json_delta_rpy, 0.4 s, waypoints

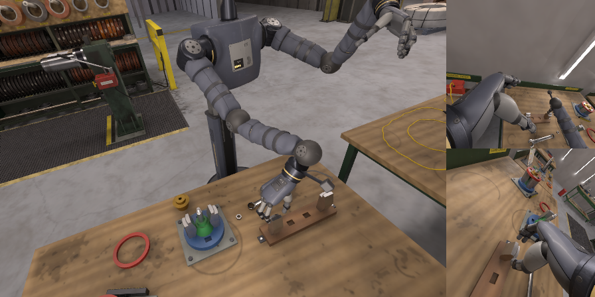R 636 -330 120, 3 0 -100, -26 -96 -1, 46, tips 14 16 124, 24 77 125, 6 77 125, -10 40 66, -21 39 60. L 616 96 516, -4 -80 -59, -100 7 -2, 96, tips 15 12 123, 21 -106 124, 4 -106 125, -13 -107 122, -28 -104 102. Camera 886 -656 722, -65 42 -63, 61 79 -10

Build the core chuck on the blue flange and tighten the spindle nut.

{"right": {"position": {"x": 1.0, "y": -0.3, "z": -31.5}, "rotation": {"roll": 0.3, "pitch": 0.2, "yaw": -0.1}, "thumb": {"thumb_x": 0.1, "thumb_y": -0.1, "thumb_z": 0.0}, "index": {"index_x": 0.0, "index_y": 0.1, "index_z": 0.0}, "middle": {"middle_x": 0.0, "middle_y": 0.4, "middle_z": 0.0}, "ring": {"ring_x": -0.1, "ring_y": 0.1, "ring_z": -0.1}, "little": {"little_x": 0.3, "little_y": 0.0, "little_z": 0.1}}, "left": {"position": {"x": 0.2, "y": 0.1, "z": -0.1}}}
